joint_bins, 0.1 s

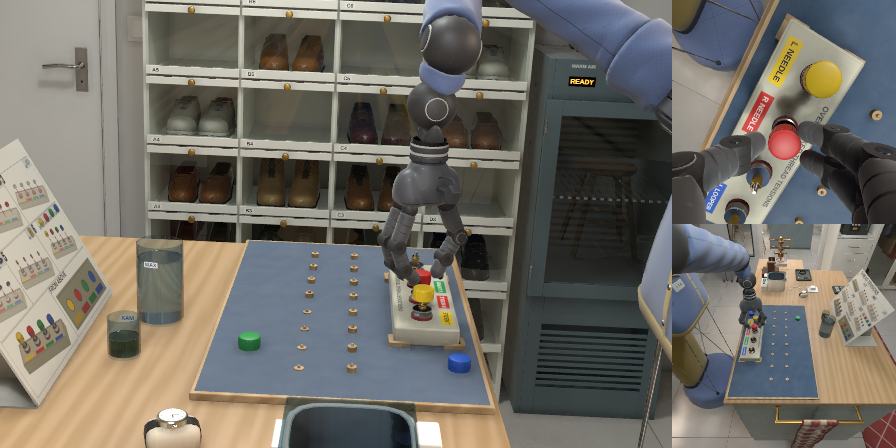R joints 125 32 -118 137 -63 15 163, 521 -113 98, -1 0 -100, 88 48 -1, 31, tips 0 -29 177, 15 22 178, -15 27 178. Torso joints 637. Camera 563 1376 610, 6 -96 -29, -100 -8 4

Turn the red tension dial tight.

128 128 128 128 128 128 128 65 128 130 128 128 129 128 128 128 128 128
